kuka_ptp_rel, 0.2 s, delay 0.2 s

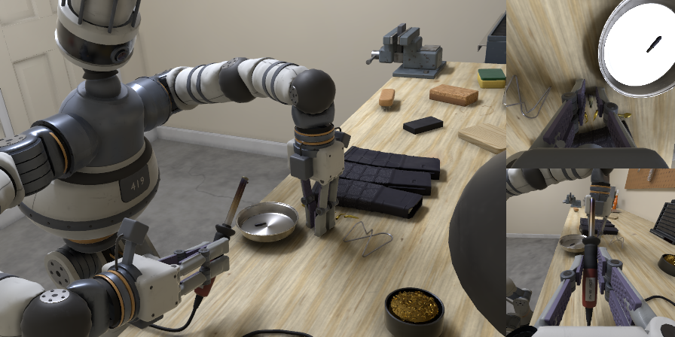R joints 113 68 84 73 -10 -77 87, 470 -261 88, 14 97 -21, 99 -13 8, 20. L joints 125 -13 73 27 -64 -96 -65, 523 -20 18, 0 0 -100, -97 23 0, 16. Torso joints 401. Camera 853 -731 499, -48 76 -43, 86 50 -9

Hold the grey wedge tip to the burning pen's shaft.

R: GRIP(0.0)
L: GRIP(8.0)
